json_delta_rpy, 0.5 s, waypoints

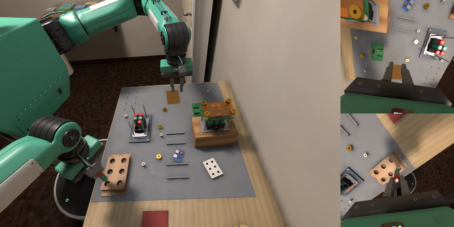R 406 -161 110, 1 0 -100, -23 -97 0, 17. L 585 202 169, -1 0 -100, -97 -26 1, 23. Base. Camera 707 -286 592, -21 63 -75, 97 24 -7

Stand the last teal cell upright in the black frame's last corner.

{"right": {"position": {"x": 7.4, "y": 83.2, "z": 65.0}, "rotation": {"roll": -0.1, "pitch": 0.1, "yaw": 30.7}, "grip": 0.00}, "left": {"position": {"x": 0.2, "y": 0.6, "z": -0.2}}}
